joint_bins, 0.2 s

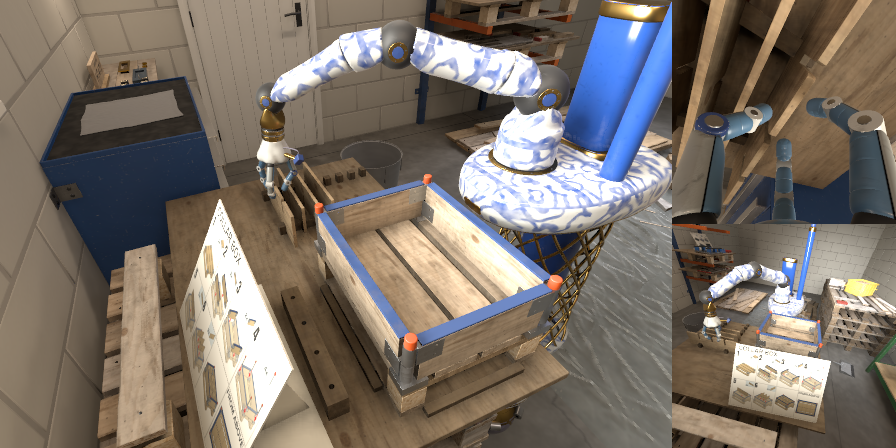R joints 27 66 -7 52 11 58 -34, 626 -305 257, 9 1 -100, 100 0 9, 44, tips 0 -23 147, 30 17 147, -29 17 147. Torso joints 585. Base. Camera 802 624 823, -28 -75 -60, -92 38 -4

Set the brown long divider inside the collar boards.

128 132 128 128 128 125 128 79 128 128 128 128 128 128 128 128 128 128 128 128 128
